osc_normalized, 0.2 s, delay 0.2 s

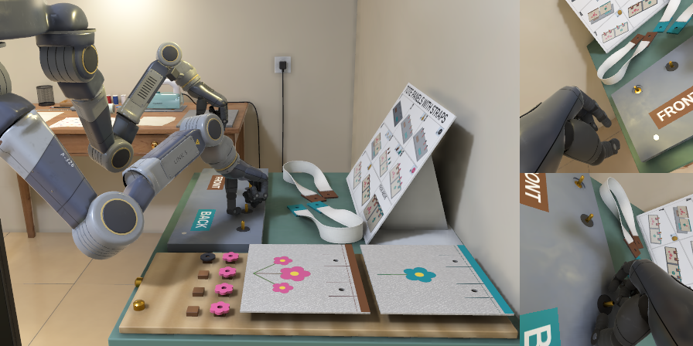R 482 121 15, 9 -8 -99, 64 77 0, 20, tips 17 23 107, 17 73 107, 7 43 74, -10 41 64, -22 39 57. L 372 441 127, 1 0 -100, -100 0 -1, 10, tips 16 -29 125, 15 -64 126, 7 -44 74, -10 -41 66, -22 -39 60. Base. Camera 567 -1020 473, -5 95 -30, 100 4 -1

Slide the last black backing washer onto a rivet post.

[0.000, 0.001, 0.035, 0.000, 0.000, 0.000, 0.59, 0.000, 0.000, 0.000, 0.000, 0.000, 0.000, 0.000, 0.000, 0.000, 0.000, 0.000, 0.000, 0.000, 0.000, 0.000, 0.000, 0.000, 0.000, 0.000, 0.000, 0.000, 0.80, 0.000, 0.000, 0.000, 0.000, 0.000, 0.000, 0.000, 0.000, 0.000, 0.000, 0.000, 0.000, 0.000, 0.000, 0.000, 0.000, 0.000, 0.000]
